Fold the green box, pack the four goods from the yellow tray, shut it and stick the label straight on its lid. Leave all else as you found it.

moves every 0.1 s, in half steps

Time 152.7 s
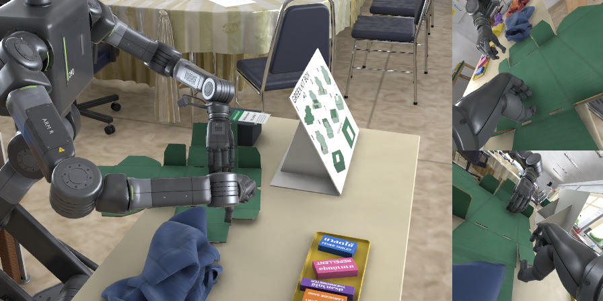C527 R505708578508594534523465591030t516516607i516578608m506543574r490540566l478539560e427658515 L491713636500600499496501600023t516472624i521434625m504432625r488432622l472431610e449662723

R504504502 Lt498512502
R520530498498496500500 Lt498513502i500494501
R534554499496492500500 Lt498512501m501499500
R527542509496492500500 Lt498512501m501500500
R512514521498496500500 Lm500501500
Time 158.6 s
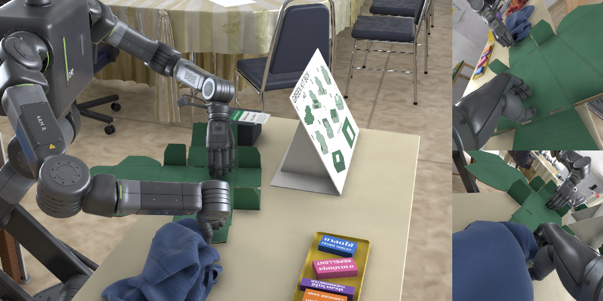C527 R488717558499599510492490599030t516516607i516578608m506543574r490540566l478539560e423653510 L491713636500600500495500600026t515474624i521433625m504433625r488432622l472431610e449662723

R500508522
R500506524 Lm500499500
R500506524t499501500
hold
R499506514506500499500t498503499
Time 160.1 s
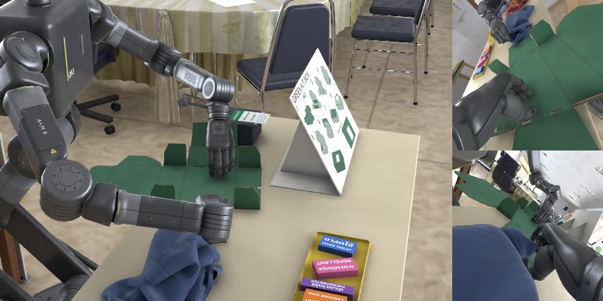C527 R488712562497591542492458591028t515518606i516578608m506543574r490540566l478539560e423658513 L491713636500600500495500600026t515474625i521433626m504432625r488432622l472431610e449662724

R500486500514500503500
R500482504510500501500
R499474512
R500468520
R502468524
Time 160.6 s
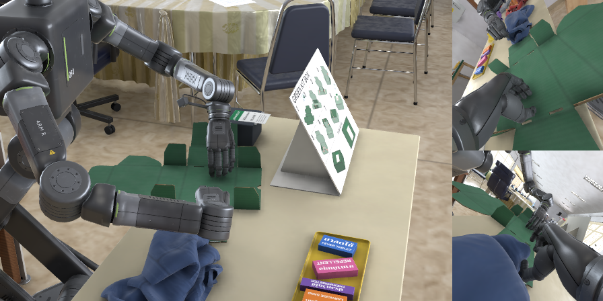C527 R488706564496586550493450586030t516516607i516578608m506543574r490540566l478539560e422658512 L491713636500600500495500600026t515474624i522432625m504432625r488432622l472431610e449662723

R503466528 Li500498500
R501466530
R502460538
R503452546 Li499499501
R505450554e510486499 Lt498500500
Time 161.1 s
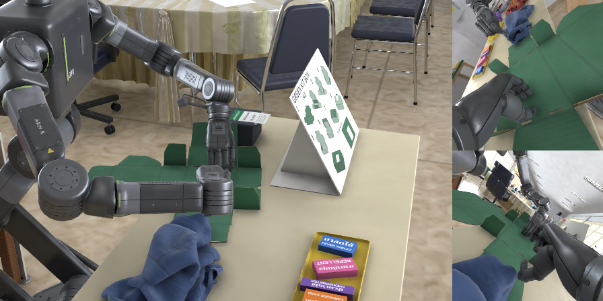C527 R488697572496587550493450586030t516516607i516578608m506543574r490540566l478539560e423656511 L491713636500600500495500600027t515474624i521432625m504432625r488432622l472431610e449662723

R506452560
R504460564 Li500499501
R503468568
R503478572
R505486574
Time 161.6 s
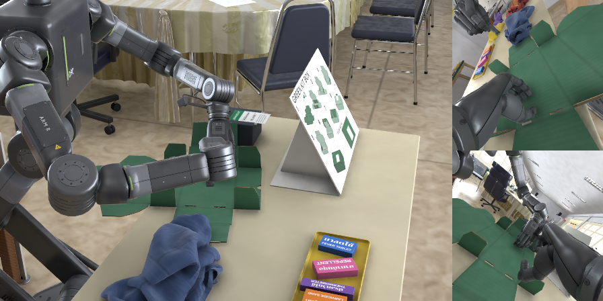C527 R489686590496587550493450586030t516516607i516578608m506543574r490540566l478539560e427655514 L491713636500600499495500600027t515475624i521433626m504432625r488432622l472431610e449662723

R504492540 Lt499498500
R500496478e495490486 Li500498500
R499498434496506500500
R500502424492512501500 Li500499500
R499500434486516499500
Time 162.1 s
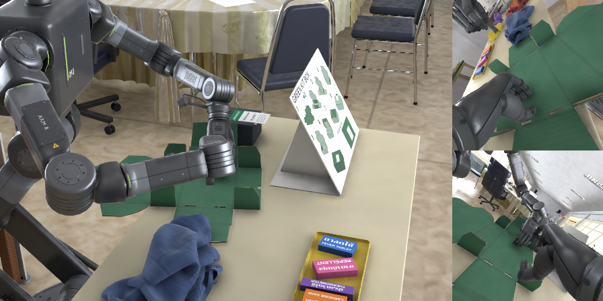C527 R490685587497588548495452587030t516516607i516578608m506543574r490540566l478539560e425653511 L491713636500600500495500600026t515474624i521432626m504432625r488432622l472431610e449662724

R501496450478518500500
R503482470472514501500
R503468490468508501500
R502468502474502501500 Lt499498500i499500500
R502482504486500499500 Li499500500
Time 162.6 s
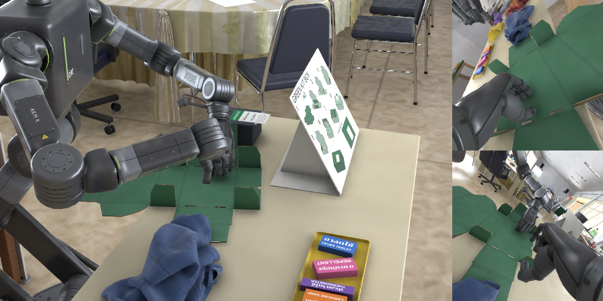C527 R490681577502597526505474596030t516516607i516578608m506543574r490540566l478539560e424645505 L491713636500600500495500600026t515474624i521432626m504432625r488432622l472431610e449662723

R502496502496500500500 Li500501500
hold
hold
hold
R503538506494482499500
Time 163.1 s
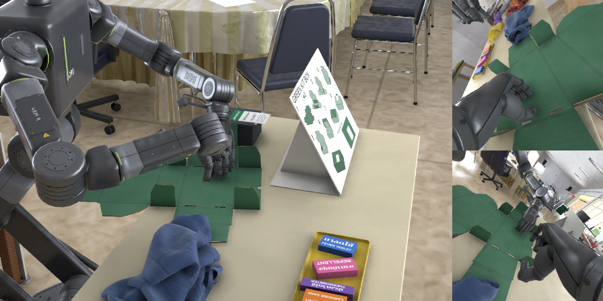C527 R490681577502597524505476597030t516516607i516578608m506543574r490540566l478539560e424644505 L491713636500600500495500600026t515474625i521432625m504432625r488432622l472431610e449662723

R505576510488462497500e540520536
R505594512483452496500
R503590508483450494500
R498588504483450496500 Lt499497499
R496584500483448496500
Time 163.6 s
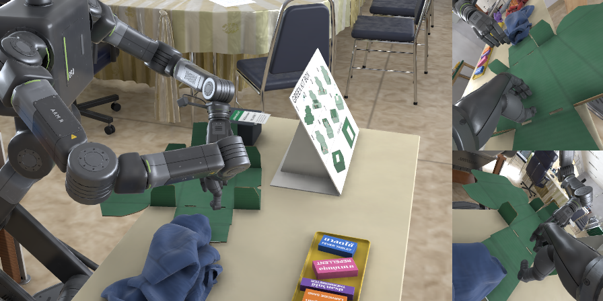C527 R490705578498599510462490592030t516516607i516578608m506543574r490540566l478539560e435650517 L491713636500600500495500600027t515474624i521432625m504432625r488432622l472431610e449662723

R496578496481448494500
R493568493483452494500
R490542481489470495500 Li500501500
R485514471
R482500466e483490474
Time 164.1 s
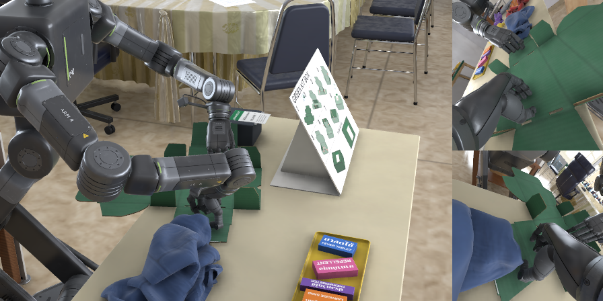C527 R487717573500600500437500578030t516516607i516578608m506543574r490540566l478539560e440653524 L491713636500600499495501600027t515474624i521432625m504432625r488432622l472431610e449662724

R482498466 Lt499496500
R484500465
R483500468
R483500468 Li500502500
R483500468
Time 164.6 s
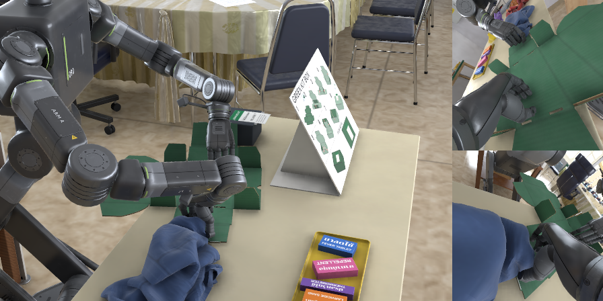C527 R482717564500600500438500578030t516516607i516578608m506543574r490540566l478539560e434651517 L491713636500600500495500600026t515474624i521432626m504432625r488432622l472431610e449662723

R485500467 Li499502499
R485498467 Li499502499
R483498468
R482500466
R482500466 Li501499501m500501500
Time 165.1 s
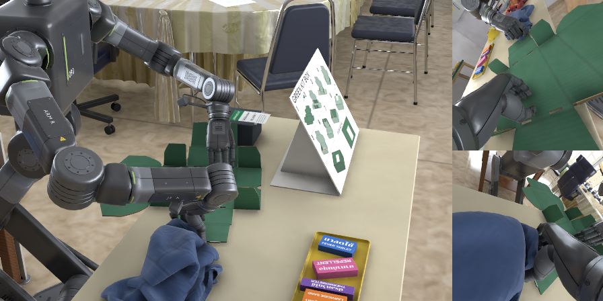C527 R478717556500600500438500578030t516516607i516578608m506543574r490540566l478539560e429650511 L491713636500600500495500600025t515473624i520434625m504432625r488432622l472431610e449662723

R485500469i500499500
R492500479t501499500
R499500494
R511498511 Li500498500
R523496526 Lt498498500
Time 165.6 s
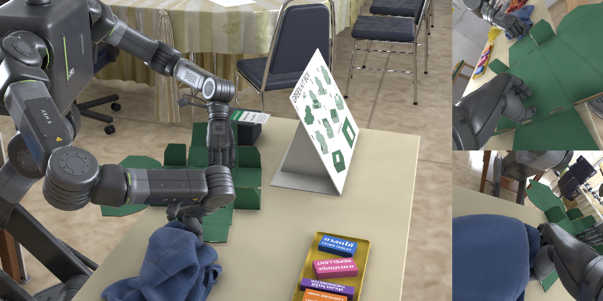C527 R477717554500600500438500578030t516516607i516578608m506543574r490540566l478539560e427649510 L491713636500600500495500600024t515473624i521434625m504433625r488432622l472431610e449662723

R531494533
R531492533500504502500e532498523 Li500498501
R526488523502522502500
R524486514506542501500 Lm500499500
R519486504508552503500 Li500497501
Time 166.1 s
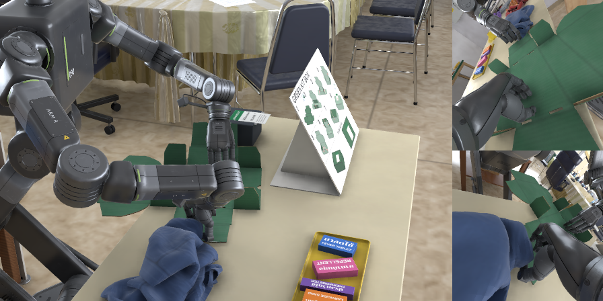C527 R484714560499600503455497589030t516516607i516578608m506543574r490540566l478539560e431650513 L491713636500600500495500600025t515473624i521434625m504433625r488432622l472431610e449662723

R518486502510554503500
R520486500510554503500t499500500
R520488502508550503500
R512492501506532501500 Lt498499499
Li501496500
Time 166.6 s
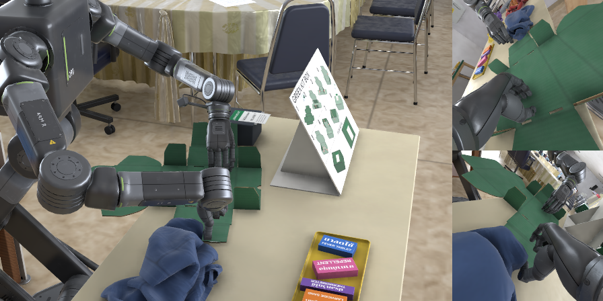C527 R488711560499599510492489599030t516516607i516578608m506543574r490540566l478539560e424650508 L491713636500600500495500600025t515474624i521434625m504432625r488432622l472431610e449662724

hold
R502500502500500500500 Lt498498500i501495501
R506500499 Lm500501500
R521508492 Li500496501
R537518484500498500500
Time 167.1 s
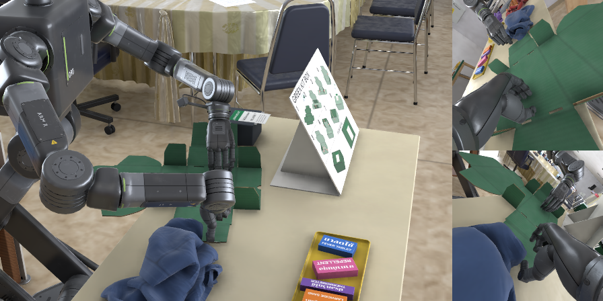C527 R491713559499599511492489599030t516516607i516578608m506543574r490540566l478539560e425651509 L491713636500600500495500600025t515473624i521433625m504433625r488432622l472431610e449662724

R529528485500492500500 Lt497499500i500496501
R511532491498486500500
R502526498
R500514504
R501504512 Lt497499501
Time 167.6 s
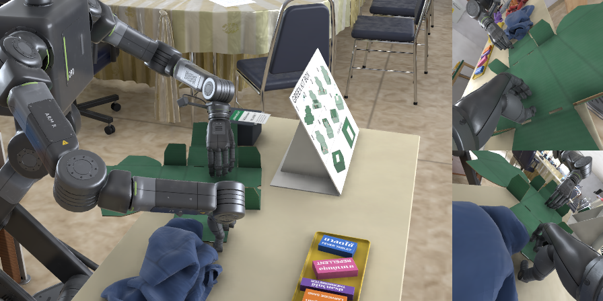C527 R494718557498600510486490598030t516516607i516578608m506543574r490540566l478539560e430653514 L491713636500600500495500600025t515473624i521433625m504433625r488432622l472431610e449662724

R500504518e504498502
R500502522
R502502522 Lt498500500i500497501
R502502516t501500500
R499502512504498500500
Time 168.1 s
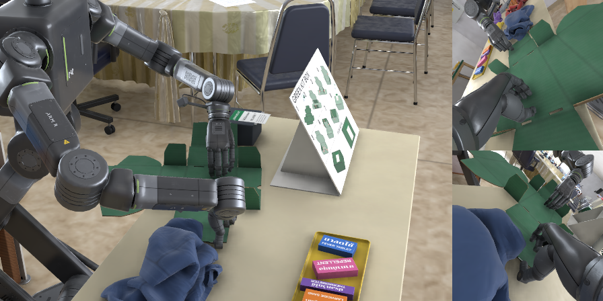C527 R494718560499600509486491599032t517514607i516578608m506543574r490540566l478539560e431653515 L491713636500600500495500600026t515474625i521433626m504433625r488432622l472431610e449662723

R499498510508498501500t499503499
R499494508512500503500
R501490508519500504500
R501488508522500504500t499504499
R501486508522500504500t498504498
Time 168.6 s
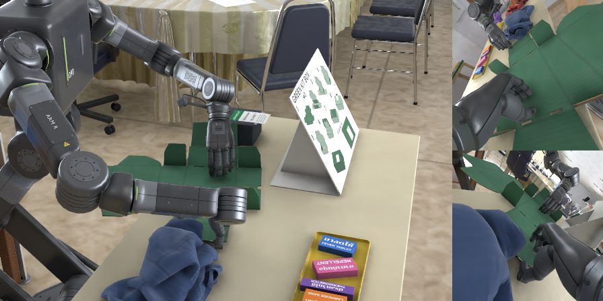C527 R494716560497597523486477596031t517514608i516578608m506543574r490540566l478539560e431654516 L491713636500600500495500600026t515474625i521433626m504433625r488432622l472431610e449662723

R501484508524500504500
R501484508524498504500t498505498 Lt499498499
R501484508524498504500
R501484508522500504500
R501486508522500504500
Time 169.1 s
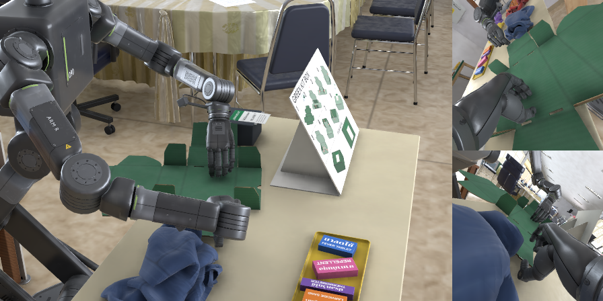C527 R494712560494591542487458590029t516517607i516578608m506543574r490540566l478539560e431656518 L491713636500600500496500600026t515475624i521433625m504433625r488432622l472431610e449662724

R501486510519498504500
R501484512514498503500t498502499 Lt499497500
R500476518
R499470526
R497466534t498501499 Lt499497500
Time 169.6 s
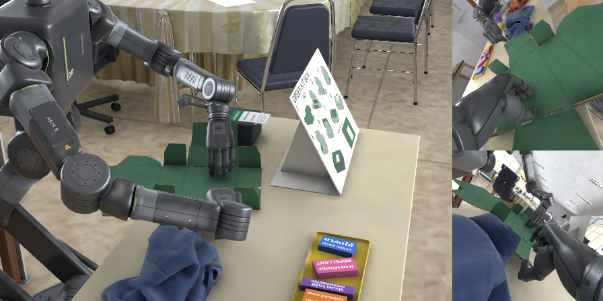C527 R494706562493587549487451586028t515517606i516578608m506543574r490540566l478539560e432657518 L491713636500600500495500600026t515474624i521433626m504433625r488432622l472431610e449662724

R500468538e497492490
R500468540t499501500
R500466544 Lt499497499
R503456550502500502500t500499500
R503448554 Li499497500
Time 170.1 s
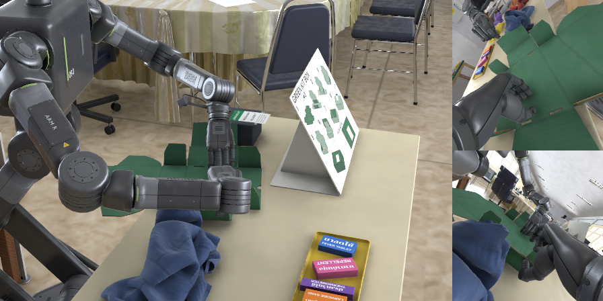C527 R494696573493587549487451586029t515517607i516578608m506543574r490540566l478539560e431655516 L491713636500600499495501600026t515474624i521432626m504433625r488432622l472431610e449662724

R504450560
R502456564 Lt499497500
R503464570t501500500e515494511
R505472574t501500500e520496514 Li500498501
R506482576
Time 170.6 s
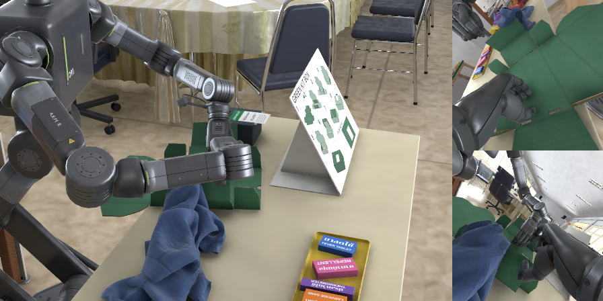C527 R495687588493587549487450586029t516516607i516578608m506543574r490540566l478539560e434653518 L491713636500600500496500600026t514473624i521432625m504433625r488432622l472431610e449662724

R504490564 Lt500498500
R501494508
R497498448500502500500
R498502424494512501500 Li500499500
R501504432488522499500
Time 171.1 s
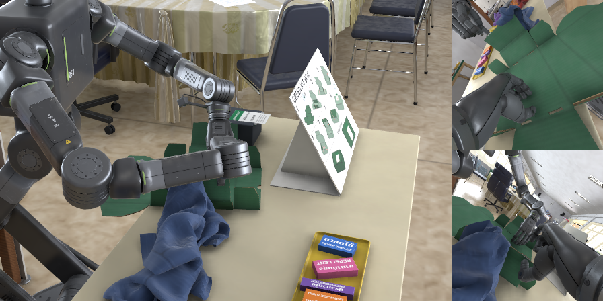C527 R495685584495588547492453588029t516516607i516578608m506543574r490540566l478539560e433653516 L491713636500600500496500600026t515473624i521432625m504433625r488432622l472431610e449662724

R505500445484528498500e461474454 Lt500498500
R504492457480528498500t500499500
R504474479472518501500 Li500500501
R502464498466506501500
R502472504476500500500
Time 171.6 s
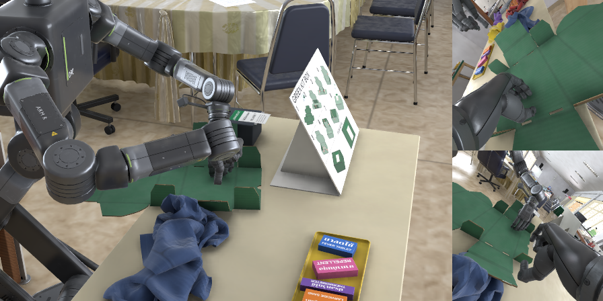C527 R496681577502597526506474596030t516516607i516578608m506543574r490540566l478539560e428644508 L491713636500600500495500600026t515474624i521433626m504433625r488432622l472431610e449662723

R502490502490500501500
hold
hold
R500498502
R500498502t501499504i500503506m500500505r500500501 Lt500497500i499499500
Rt503492512i500512514m499503521r500498512l501499504
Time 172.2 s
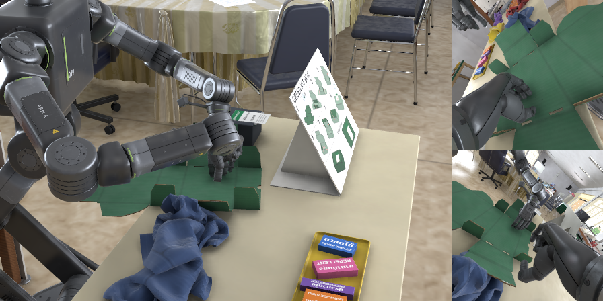C527 R496680577502597524506476597031t516515608i516578609m506543575r490540566l478539560e429643508 L491713636500600500496500600026t515474625i521433626m504433625r488432622l472431610e449662724

Rt500482516i502522516m498524542r498508537l501500525
Rt497476511i504522508m498555543r497546553l497524546
Rt499482504i505513502m499552527r495564540l492558538 Lt501498500
Rt499490500m500537508r498554515l492562515
Ri502502500m500516500r501523500l496537498
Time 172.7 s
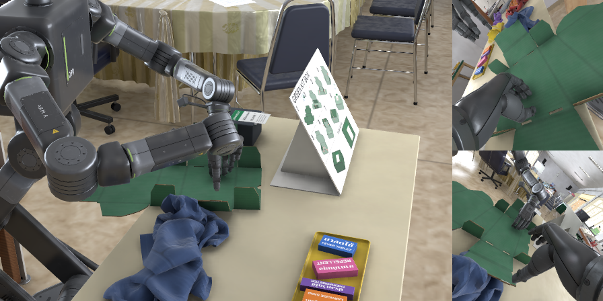C527 R496680577502597524506476597096t516489623i520606624m504599626r486597623l472589608e429643508 L491713636500600500496500600025t515473625i521432626m504433625r488432622l472431610e449662723

Rr502510498l500512495
R500498498500504500500t499501500i500499500m500502499r501503499l501505498 Li500501500
R486494481498526502500
R470490463496552504500t500502501i500498501m500498500r500499500l500499501
R463490455494564505500r500499500l500499501
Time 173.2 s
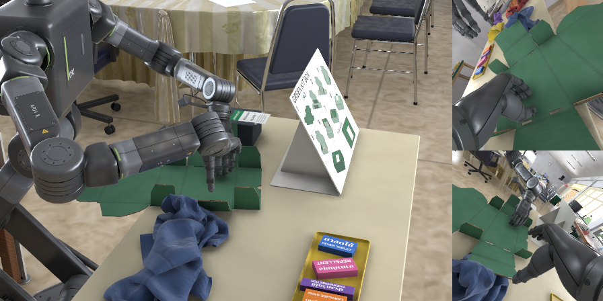C527 R494680574504597522519477596096t515489623i521605624m504605625r487605622l472603603e421641502 L491713636500600500496500600025t515473625i521432626m504433625r488432622l472431610e449662723

R462490460494566505500t500502501i500498501m500498500r500498500
R464494465497566506500
R465496469497566506500t500502500i500498500m500498500r500498500l500499500
R465498473496566504500t500505501i500498500
R466500477494568505500t500502500i500499500m500497500r500498500 Lt501498499
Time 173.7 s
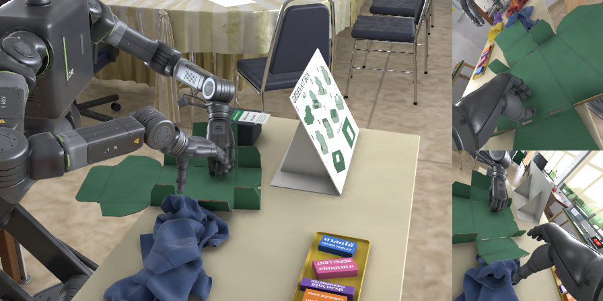C527 R484678563511599513575484564094t515492624i521601625m504602625r487602622l472601604e401630492 L491713636500600500496500600025t515474625i521433626m504433625r488432622l472431610e449662723

R468504481495566507500t500503501i500499500m500499500r500498500l500499501
R470506483497568506500t500506501i500496501m500498500r500497500
R473508487496568504500t500501500i500499500m500499500l500500501 Li501500500
R475512490494564505500t500501500i500498500m500498500r500496500l500497502
R485526495496542502500t500496499m500497500r500498500l500498501
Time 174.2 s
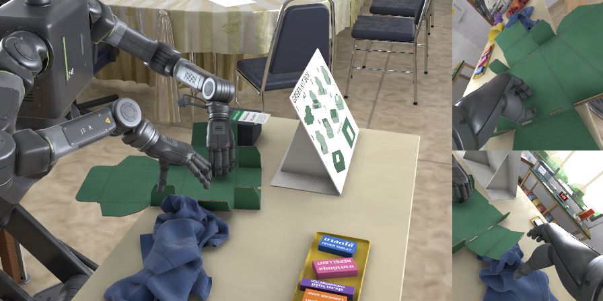C527 R475680558511599502599489511087t515497625i521599626m504600625r487598622l472599605e397631492 L491713636500600500495500600026t515474624i521433625m504433625r488432622l472431610e449662723

R496542498t500500499i500496500m500495500r500495500l500496502e511520509
R500552500498504502500t500501499i500496500m500495500e507516505 Lt500497500
R502550500t500504500i500496500m500495501r500495500l500497501
R502534502t500504500i500496500m500495500r500495500l500496502
Rt500504500i500496500m500495500r500495500
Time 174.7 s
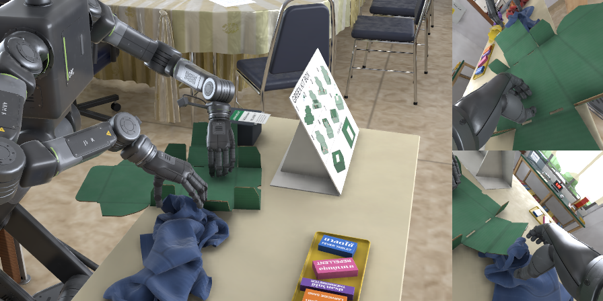C527 R474691558510599501599490503078t515499625i521592626m504592626r487591622l472594607e398636493 L492713636500600500495500600026t516474624i521433625m504433625r488432622l472431610e449662723

Rt500504500i500496500m500495500r500495500l501494502 Lt500497500i499500500
Rt500504500i500496500m500495500r500495500l501492501
Rt500504500i500496500m500495500r500495500
Rt500504500i500496500m500495500r500495500l500496500 Lt500497500
Rt500504500i500496500m500495500r500495500l500496500
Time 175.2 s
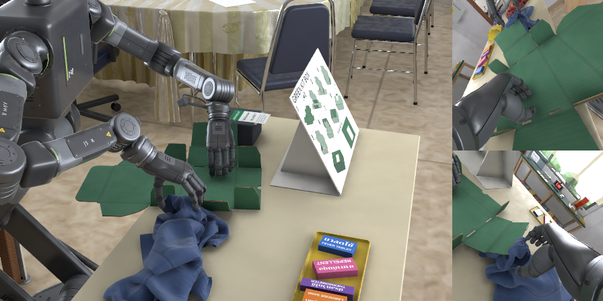C527 R474691558510599501599490503065t515505625i521586626m504584625r488584622l473584609e398636493 L491713636500600500495500600026t515474624i521432625m504433625r488432622l472431610e449662723

Rt500504500i500496500m500495500r500495500l500495500
Rt500504500i500496500m500495500r500495500l500496500
Rt500504500i500495500m500495500r500495500l500496500
Rt500504500i500495500m500495500r500495500l500495500 Li501501500
Rt500505500i500495500m500495500r500495500
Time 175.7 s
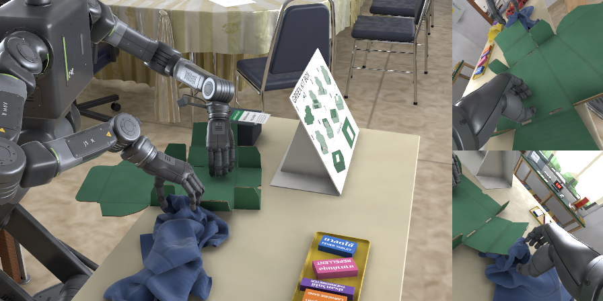C527 R474691558510599501599490503052t515511625i521579626m504576625r488576622l473577609e398636493 L491713636500600500495500600025t515473624i521432625m504433625r488432622l472431610e449662723

Rt500505500i500495500m500495500r500495500l500496500
Rt500505500i500494500m500495500r500495500l500495500 Lt500498500
Rt500505500i500494500m500495500r500495500
Rt500505500i500494500m500495500r500495500l500495500
Rt500505500i500494500m500495500r500495500l500495500
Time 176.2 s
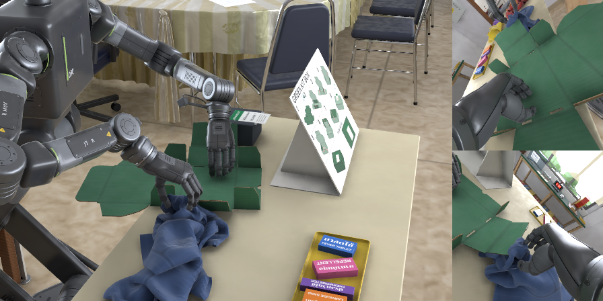C527 R474691558510599501599490503036t516519625i521571626m504568625r488568622l473570609e398636493 L491713636500600500495500600025t515474624i521432625m504433625r488432622l472431610e449662723

Rt499506500i500494500m500495500r500495500l500495500
Rt499506500i500493500m500495500r500495500l500495500
Rt500506500i500493500m500495500r500495500l500495500
Rt500506500i500493500m500495500r500495500l500495500
Rt500506500i500493500m500495500r500495500l500495500
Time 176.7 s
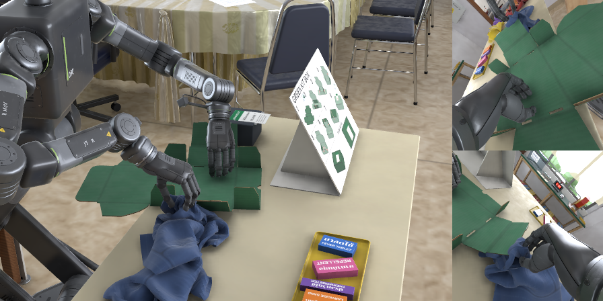C527 R474691558510599501599490503018t515527625i521561626m504560626r488560622l472562609e398636493 L491713636500600500495500600025t515474624i521432625m504433625r488432622l472431610e449662723

Rt500506500i500493500m500495500r500495500l500495500 Li499502500
Rt500506500i500493500m500494500r500495500l500495500 Li499502501
Rt500507500i500492499m500494500r500495500l500495500
Rt500507500i500491498m500494500r500495500l500495500
Rt500508499m500494499r500495500l500494500 Lt500497500
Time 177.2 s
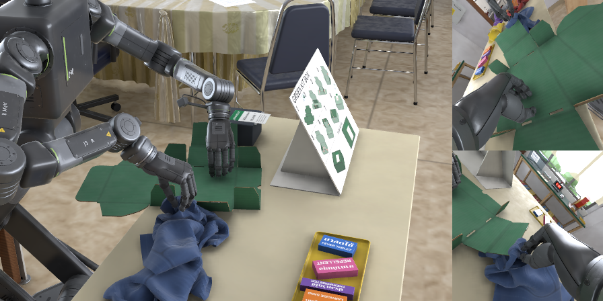C527 R474691558510599501599490503003t515534625i521552626m504553626r488553622l472554609e398636493 L491713636500600500495500600026t515475625i520434626m504433625r488432622l472431610e449662723

Rt500509499m500494499r500495500 Li500499500
Rt500508498m500498499
Rt501514496i499492497m500496498
Rt502520493i499489496m500495497 Li501499500
Rt502520493i499488496m500494497
Li501500499
Rm501494497
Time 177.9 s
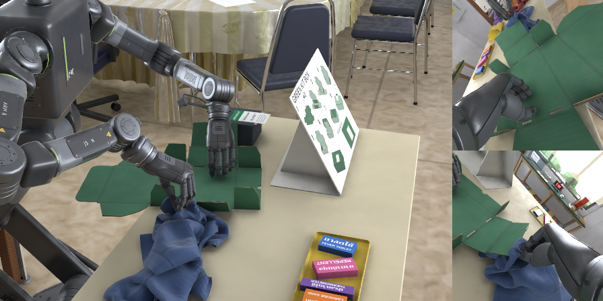C527 R474691558510599501599490503000t515536626i522551626m503550626r488547622l472549609e398636493 L491713636500600500495500600025t515473625i521433626m504433625r488432622l472431610e449662723

Rt502520493
hold
Lt500499500
Li499500501
hold
Lt501499500
Li500499500
Li500498500
hold
Li500498500
Lt501499500
hold
Lt501500500i500498501
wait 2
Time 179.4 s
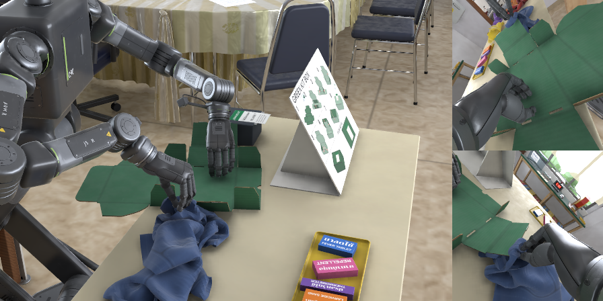C527 R474691558510599501599490503000t515537626i523551626m504550626r488547622l472549609e398636493 L491713636500600500496500600025t515473624i521434625m504433625r488432622l472431610e449662723

hold
Li500497501
hold
Li500496501
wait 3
Li500495501
R502500500
hold
hold
R502498500 Lt501500501
Li499494501
R502496500
R501486492
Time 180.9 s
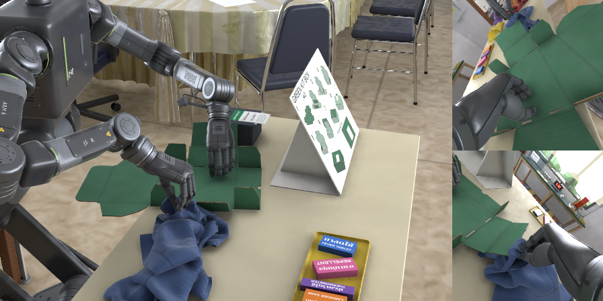C527 R474691557510599501599490503000t515537626i523551626m504550626r488547622l472549609e398636493 L491713636500600500496500600025t515473625i520432625m504433625r488432622l472431610e449662724

R502472484
R502466480 Lt501501500
R502464480 Li501496500
R500464480
R500466480 Lt501501500i501496501
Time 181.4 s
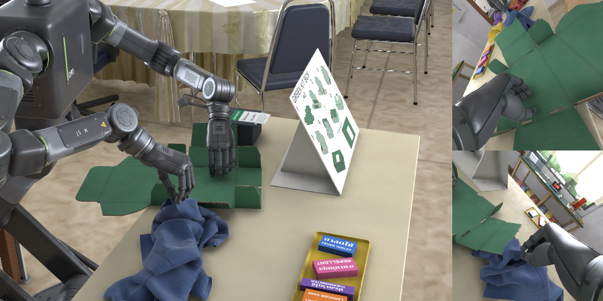C527 R474683553510599501599490503000t515537626i523552626m504550626r488547622l472549609e394629491 L492713636500600499495501600025t516473624i521431625m504433625r488432622l472431610e449662723

R502476484 Lt500502501
Ri497487495 Li500498502
Lt499500500i500502501
hold
Li500503500
Rt501523491i497485494m501493497 Li500504500
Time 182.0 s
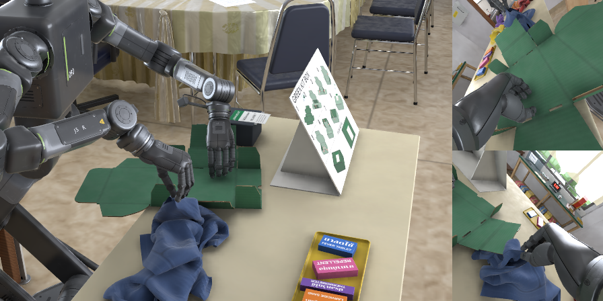C527 R474681552510599501599490503000t516537625i522553626m504550626r488547622l472549609e393627490 L491713635500600497495503600028t515474625i521428626m504433625r488432622l472431610e449662724

R501496490t503535483i496478490m501490495 L497524508i500505500
R498496484t505544475i496473486m501487493 L497526508i499506500
R498496478i496472486
R500498476 Li499506499
R500498476
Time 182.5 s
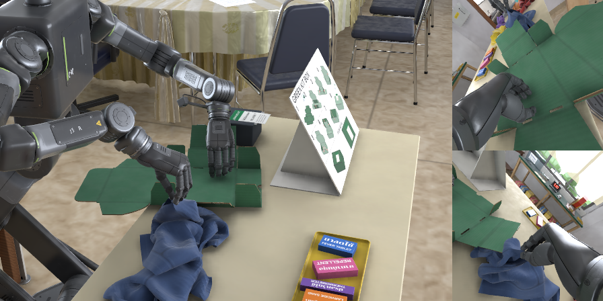C527 R473682549510599501599490503000t516538625i523553626m505550626r488547622l472549609e390625490 L491712635500600496495504600027t515474625i521431626m504433625r488432622l472431610e449663724

R500496476 Li500506499
R499496474t505544475
R499496474 Li500506499
R499496472
R499496472t505544474
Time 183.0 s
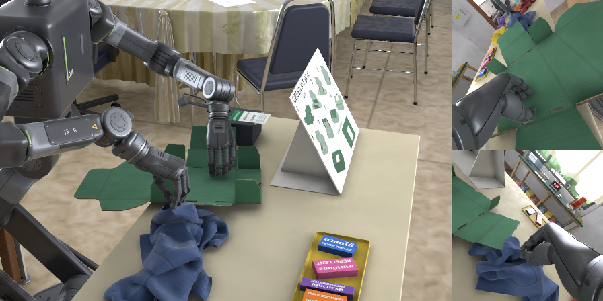C527 R472682546510599502599490504000t517538625i523553626m505550626r488547622l472549609e387622490 L491712635500600496495504600026t515474625i521431625m504433625r488432622l472431610e449663723

R500496476m500486492 Li499507500
R502494480
Li499508500
R504492483
Rt504543475 Li500508499
hold
Li499508499
Li499509499
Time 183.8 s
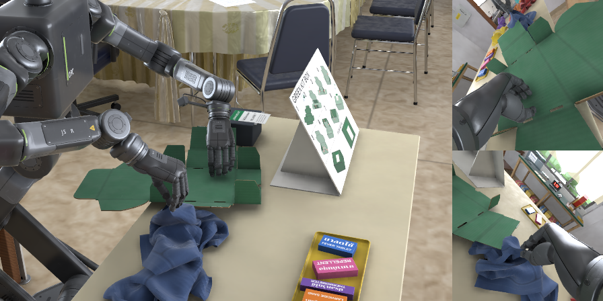C527 R471683545510599502599490504000t518540625i524555627m503549626r488547622l472549609e386621489 L491712635500600495496505600026t515474625i521432626m504433625r488432622l472431610e449663723

R503492490
R502492504 Li499509498
R502494516
R500494524
R499496528
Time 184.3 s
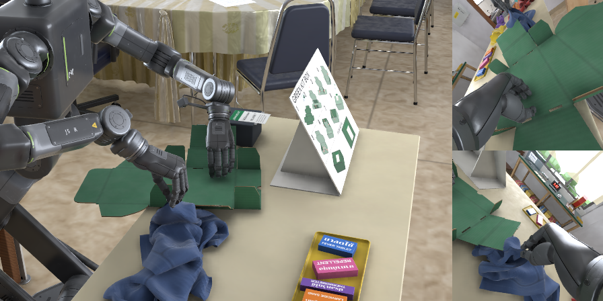C527 R471682549510599501599490503000t518540625i523555627m503549626r488547622l472549609e388624490 L491713635500600497496503600024t516473624i520434625m504433625r488432622l472431610e449663723

R497498532 L499522514i500509498
R493500535 L497518510
R491502535 Lt499505501i501496501m500500501
R488504535 Li501493502
R485506534 Lt498507502i500493502
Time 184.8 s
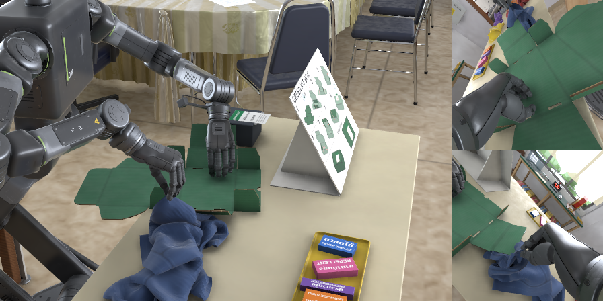C527 R468683557510599501599490503000t517540625i523554627m503549626r488547622l472549609e394630491 L491713636500600499495501600019t516470623i521438625m504433625r488432622l472431610e449662723

R489506529 Lt498507502i500494501m500499501
R496504517 Lt498508502i500494501
Lt498509502i500494501
Lt497510502i500494501
Lt497511502
Lt497512502
Lt497513502m500498501
